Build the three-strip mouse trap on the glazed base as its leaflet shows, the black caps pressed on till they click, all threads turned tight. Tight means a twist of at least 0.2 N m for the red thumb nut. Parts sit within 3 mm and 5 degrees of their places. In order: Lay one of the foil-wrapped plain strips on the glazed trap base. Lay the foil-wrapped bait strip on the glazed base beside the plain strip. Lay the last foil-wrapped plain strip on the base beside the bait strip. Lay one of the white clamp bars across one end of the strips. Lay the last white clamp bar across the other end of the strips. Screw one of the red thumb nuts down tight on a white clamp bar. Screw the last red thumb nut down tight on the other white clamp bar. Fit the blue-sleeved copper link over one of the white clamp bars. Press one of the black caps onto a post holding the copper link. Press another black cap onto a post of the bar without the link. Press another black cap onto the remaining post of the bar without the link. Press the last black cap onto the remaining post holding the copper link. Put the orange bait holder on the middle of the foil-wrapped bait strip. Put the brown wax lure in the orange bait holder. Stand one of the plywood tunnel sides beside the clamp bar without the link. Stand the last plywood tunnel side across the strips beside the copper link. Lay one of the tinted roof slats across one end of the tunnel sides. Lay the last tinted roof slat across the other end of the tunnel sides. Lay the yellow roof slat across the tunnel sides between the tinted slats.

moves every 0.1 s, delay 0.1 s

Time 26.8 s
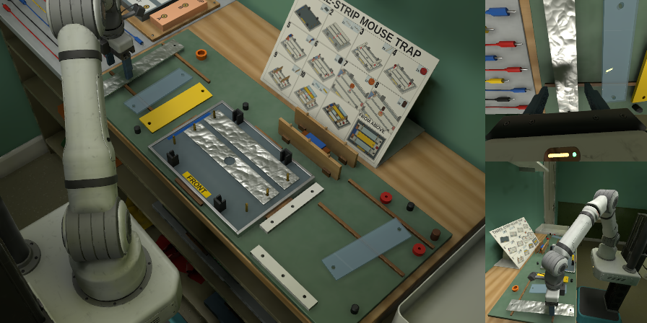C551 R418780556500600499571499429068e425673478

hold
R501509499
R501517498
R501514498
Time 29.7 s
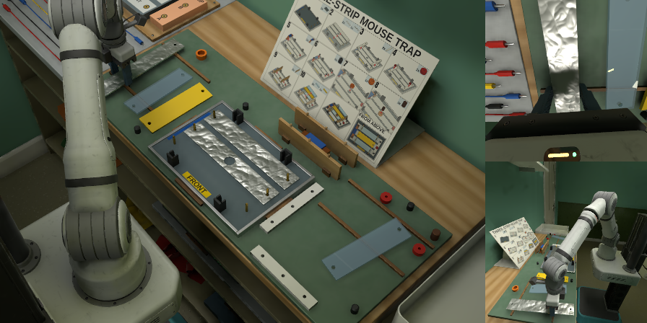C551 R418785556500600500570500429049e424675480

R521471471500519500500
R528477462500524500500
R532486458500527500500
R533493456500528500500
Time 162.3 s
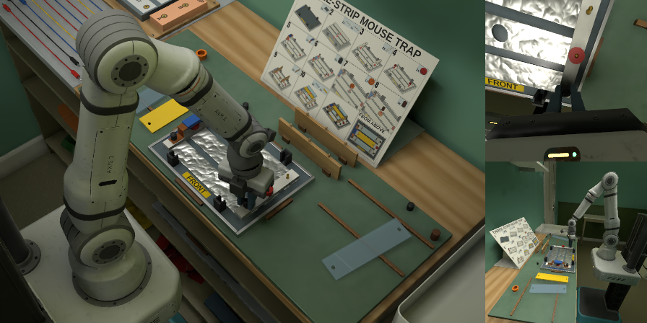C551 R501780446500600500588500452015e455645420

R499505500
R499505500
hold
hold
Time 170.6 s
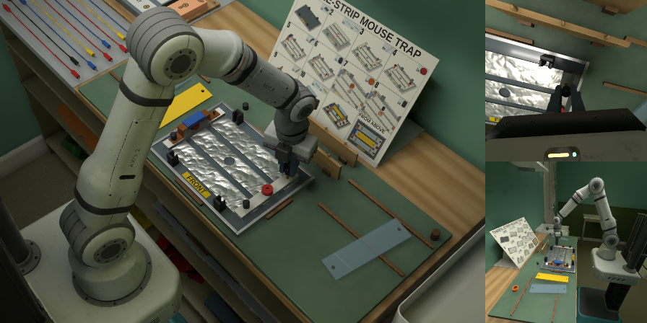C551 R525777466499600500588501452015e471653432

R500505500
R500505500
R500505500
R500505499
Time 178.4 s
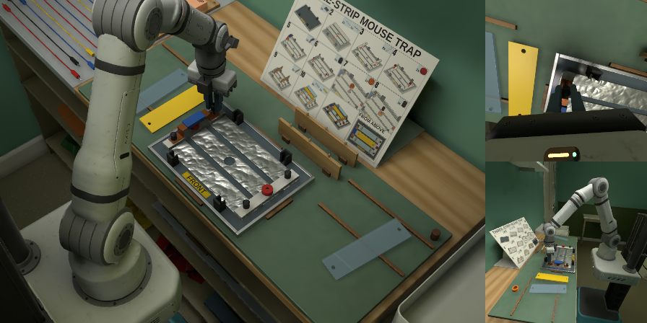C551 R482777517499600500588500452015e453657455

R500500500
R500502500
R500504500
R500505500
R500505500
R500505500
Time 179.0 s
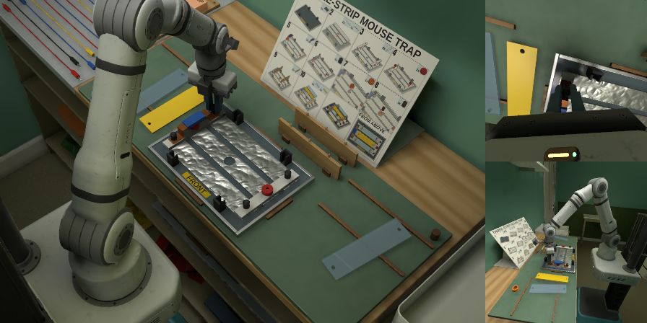C551 R482778517499600500588500452015e454657455

R500505500
R500505500
R500505500
R500505500
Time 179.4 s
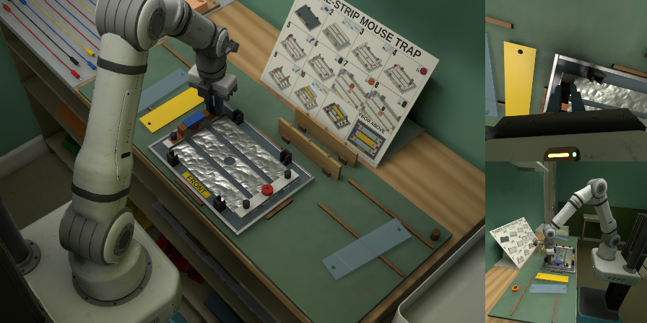C551 R482781517499600500588500452015e454658457

R500506500
hold
R500504500
R500503500
R500501500
R500500500
R500499500
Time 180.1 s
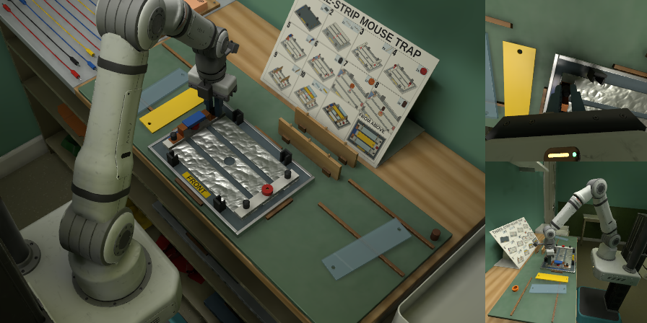C551 R482781517499600500588500452015e454658457

hold
hold
hold
R500499500500500500513
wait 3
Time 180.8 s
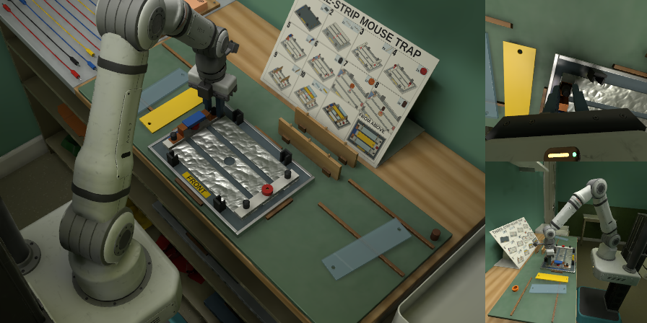C551 R482781517499600500588500452027e454658457

hold
hold
R500490500
R500481502
R498478512
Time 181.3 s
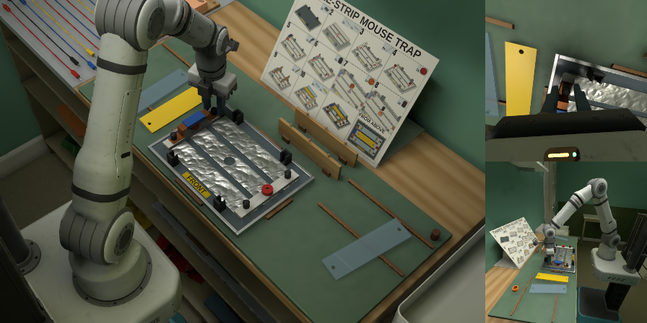C551 R482778517499600499588500452028e454658456

R495483525500500500521
R492492539
R491500547
R490506551
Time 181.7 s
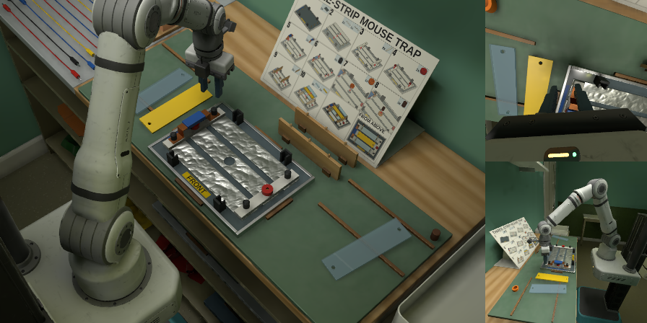C551 R480772529500600499588500452036e452659458

R490508551
R490508551
R490509551
R490509551
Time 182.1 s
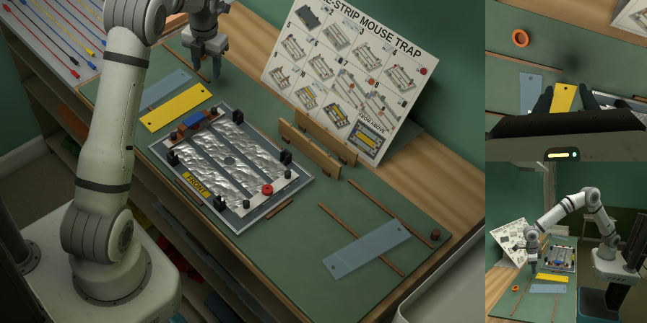C551 R476775551500600499588500452049e452670473

R489509550
R490508547
R491507543
R494506533
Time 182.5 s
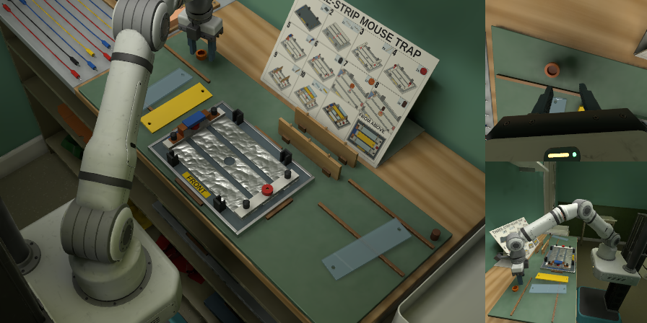C551 R472779571500600499588500452049e452685487

R496504522
R498501511
hold
hold
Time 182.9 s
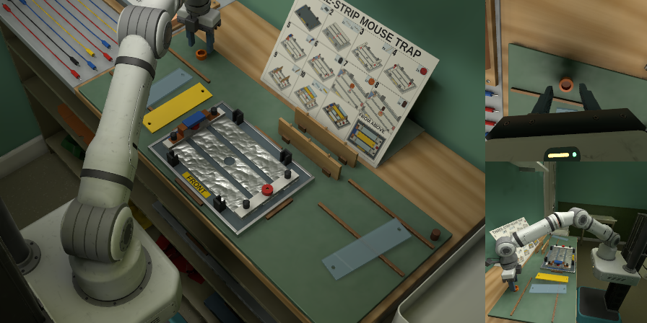C551 R471780580500600499588500452049e451696493

hold
hold
R500509500
R500517499
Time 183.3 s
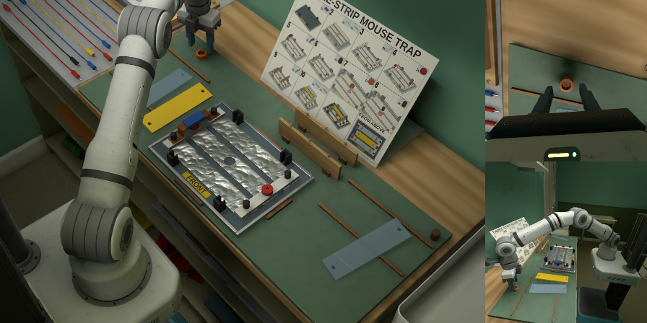C551 R471780580500600500588500452049e451696493

R500520499
R500515499
R500508499
hold
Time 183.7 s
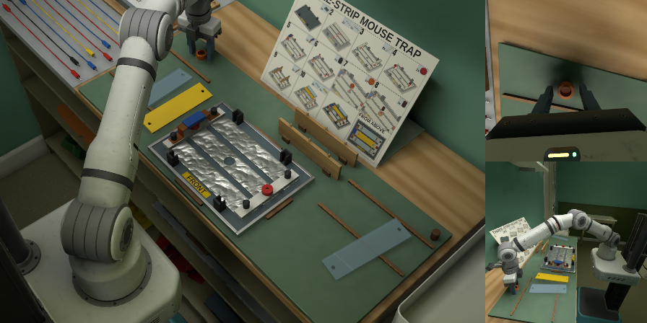C551 R471788579500600499588500452049e451698494

hold
R499500500500500499470
R499500500
hold
hold
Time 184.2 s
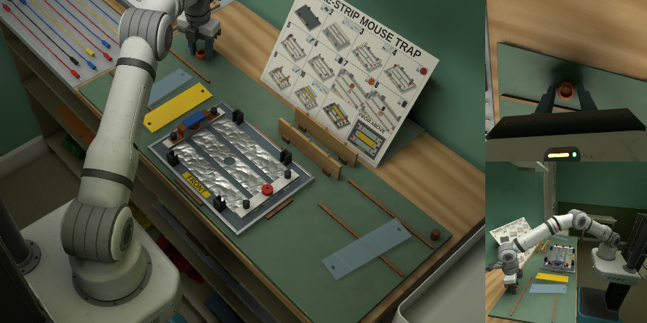C551 R471788579500600499588499452037e451699495

hold
hold
hold
hold
R501489498
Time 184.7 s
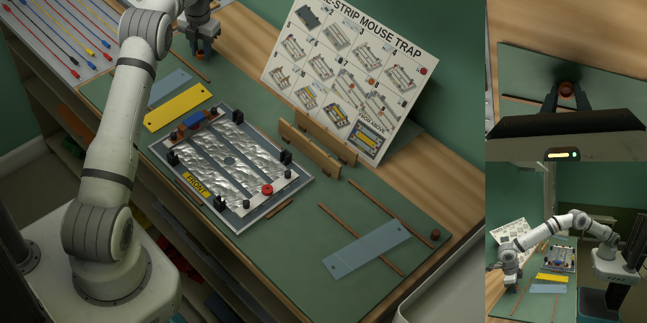C551 R471788579500600499588499452029e451699494

R501478494
R504470481
R507470466
R511476454
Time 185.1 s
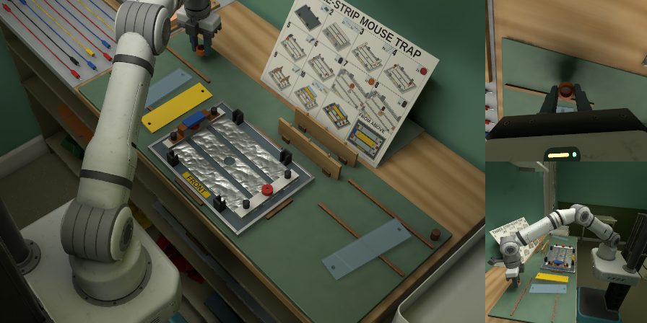C551 R472779574501600500588499452029e451692491

R512484448
R513491447
R513494446
R513495445
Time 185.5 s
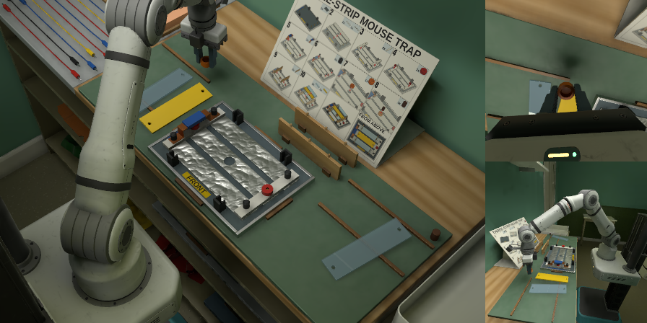C551 R477773553500600500588500452029e452673476

R512496445
R512496446
R513497446
R513497445
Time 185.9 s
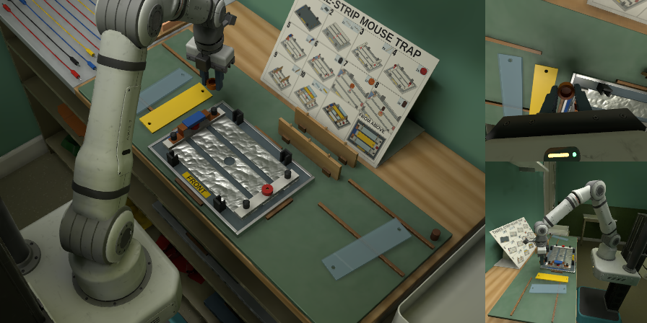C551 R481772530500600500588500452029e453661461

R513496445
R513496446
R513498446
R513502446
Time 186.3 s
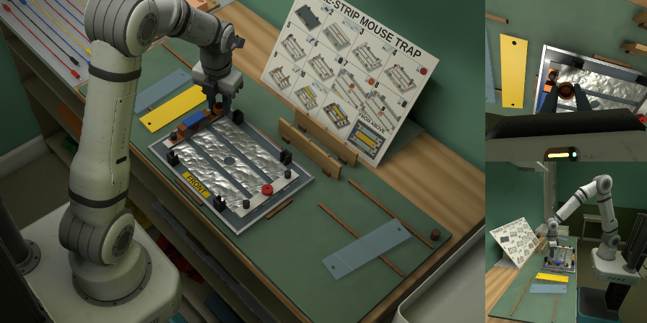C551 R486771507500600500588500452029e453653447

R512506447
R511515452
R509523461
R506525476
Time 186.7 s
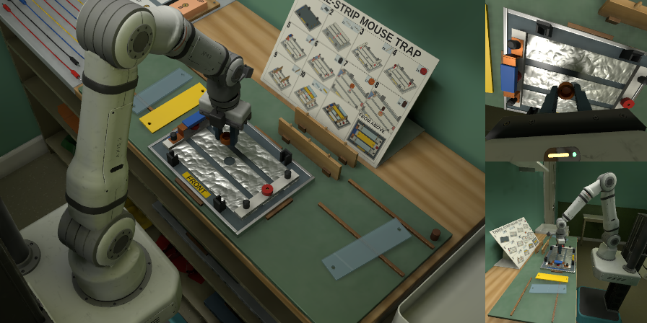C551 R490775486500600500588500452029e453648436

R502521490
R500512498
hold
hold
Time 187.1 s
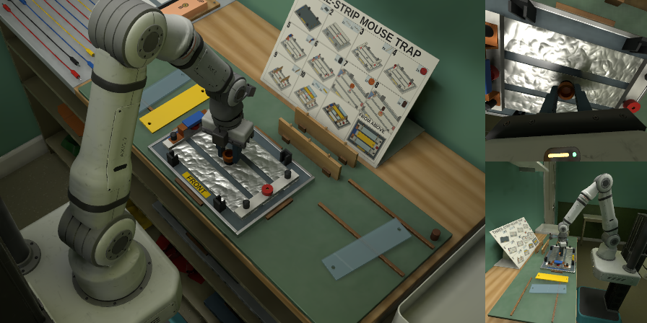C551 R491782481500600499588500452029e456650438

hold
R500500500
R500501499
R500503499
R500504500
R500505500
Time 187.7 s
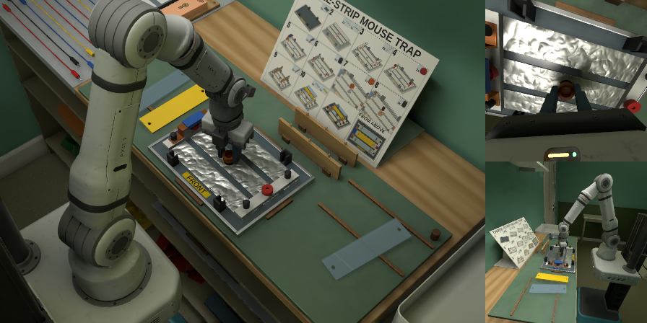C551 R491783481500600500588500452029e457650438

R500505500
R500505500
R500503500
hold
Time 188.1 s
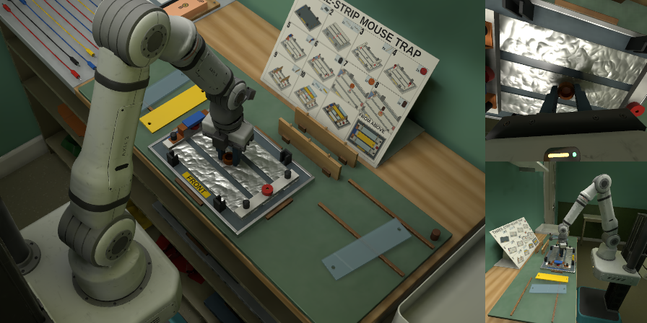C551 R491785481500600499588500452029e458651439

hold
R500500500500500500513
hold
hold
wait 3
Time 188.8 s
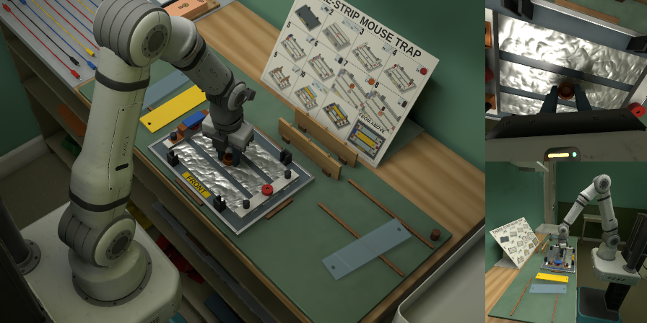C551 R491785481500600499588500452031e458651440

hold
hold
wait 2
R500489500
R503479499
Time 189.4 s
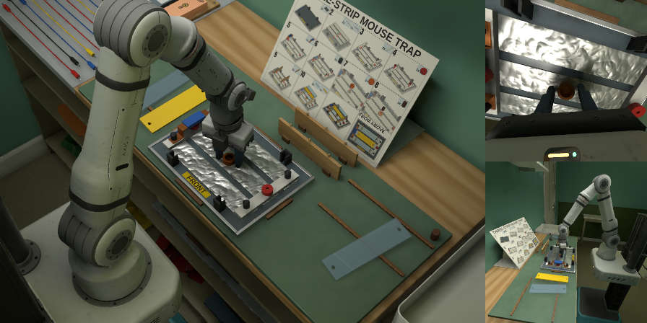C551 R491785481500600499588500452042e458651440

R516473493
R530475487500500500493
R542483482
R548491479
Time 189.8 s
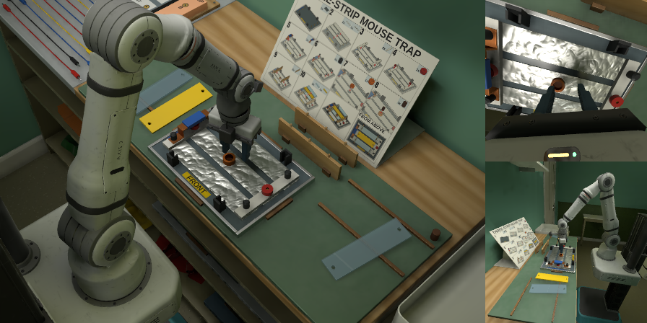C551 R498776479500600500588500452042e456648433

R551497478
R551500478
R550501477
R551502477
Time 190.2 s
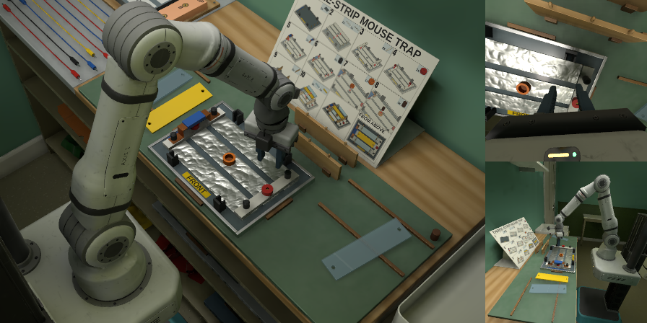C551 R518773469500600500588500452035e464650430

R551502478
R551502478
R551501478
R551501478
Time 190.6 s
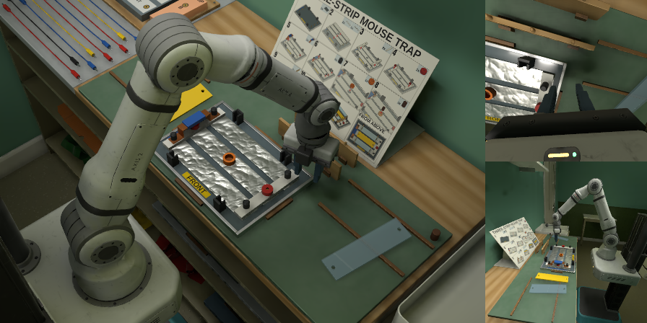C551 R539774460500600500588500452035e476655429

R550502478
R550502478
R550501478
R550501478500500500500
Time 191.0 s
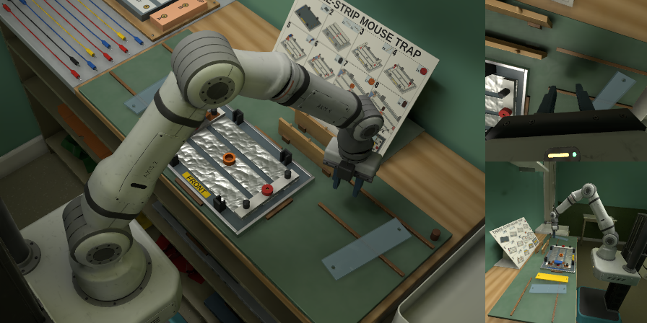C551 R559774450500600500588500452035e489662426

R550501478
R550502478
R550502478
R550502478
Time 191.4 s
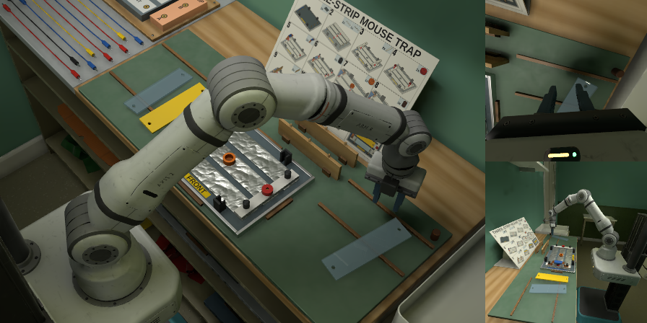C551 R580775440499600500588501452035e502672423

R548503479
R543505481
R531507486
R519508491
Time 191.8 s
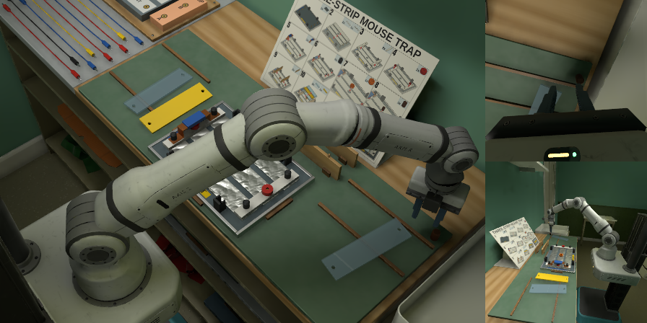C551 R600776431499600500588501452035e514686419

R509505496
R503502499
hold
hold
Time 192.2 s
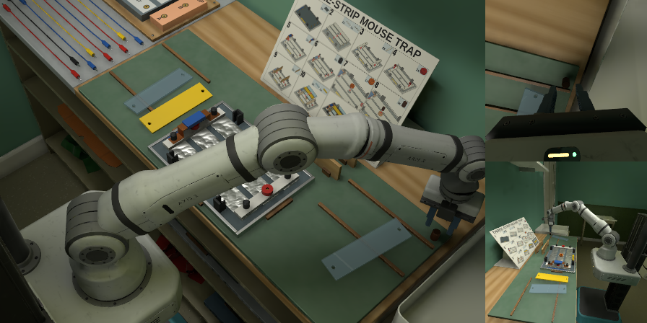C551 R605778429499600500588501452035e518692418

R500509500
R500517500
R500520500
R500515500
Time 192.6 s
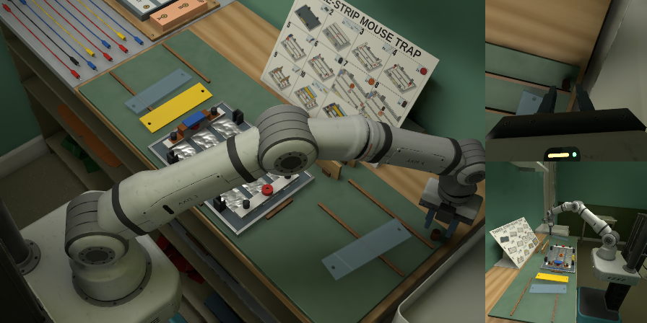C551 R605782429499600500588501452035e519693418

R500508500
hold
hold
R499500500500500500477
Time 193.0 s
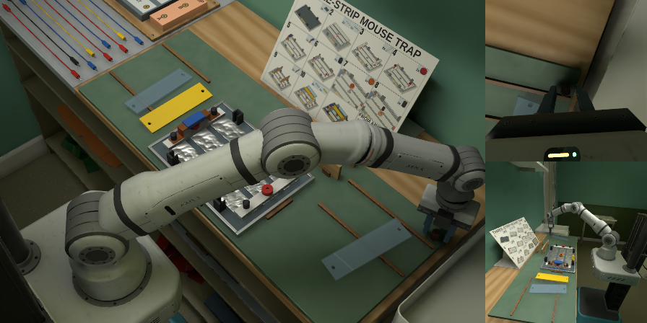C551 R605786429499600500588501452035e520695418

hold
hold
R500499500
hold
hold
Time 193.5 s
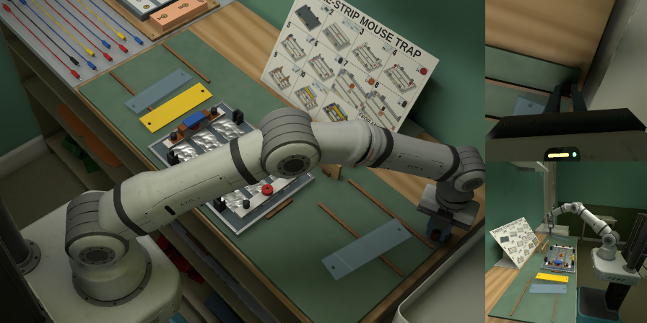C551 R605786429499600500588501452017e519695418

hold
hold
R498490501
R493480503
R479473509
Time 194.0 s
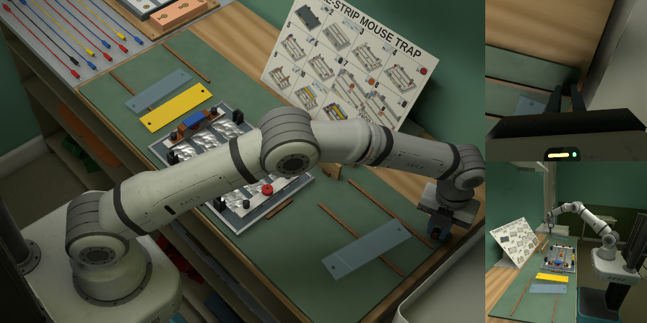C551 R605783429499600500588501452017e519694418

R465475515
R455481520
R451488522
R449492522
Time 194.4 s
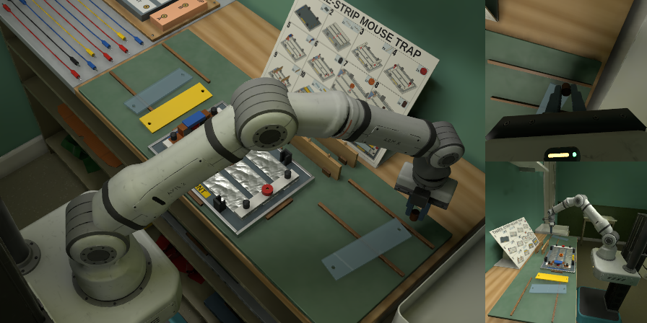C551 R590775436500600500588500452017e509680420

R449494522
R449495522
R449496522
R449496522
